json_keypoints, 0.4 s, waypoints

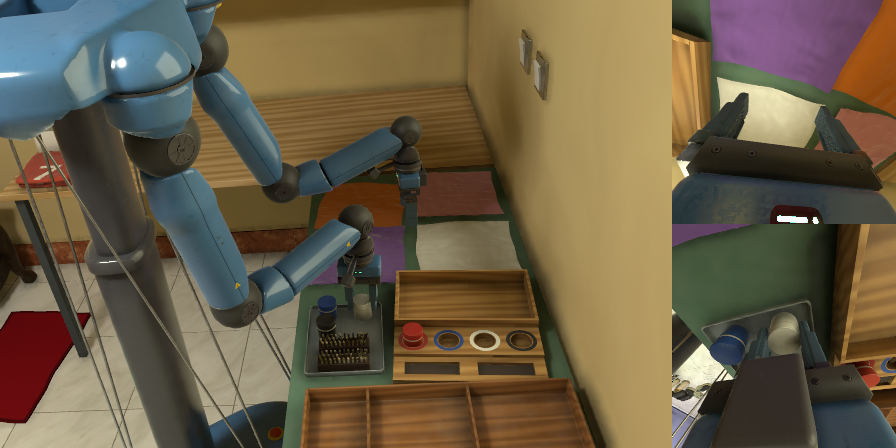R 364 36 821, 0 0 -100, 99 -14 0, 42. L 508 287 899, 0 0 -100, 0 100 0, 94. Base. Camera 345 -1132 1798, -1 84 -54, 100 -4 -9
{"right": {"points": [365.1, 36.5, 940.6, 333.8, 40.7, 820.8, 395.2, 32.0, 820.5]}, "left": {"points": [507.6, 286.5, 1019.5, 507.5, 343.6, 899.5, 507.5, 229.6, 899.5]}, "base": [0.0, 0.0, 0.000]}

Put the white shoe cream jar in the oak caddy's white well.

{"right": {"points": [365.4, 36.6, 951.8, 336.5, 40.5, 831.9, 393.1, 32.4, 831.6]}, "left": {"points": [507.6, 286.5, 1019.5, 507.6, 343.5, 899.5, 507.6, 229.5, 899.5]}}
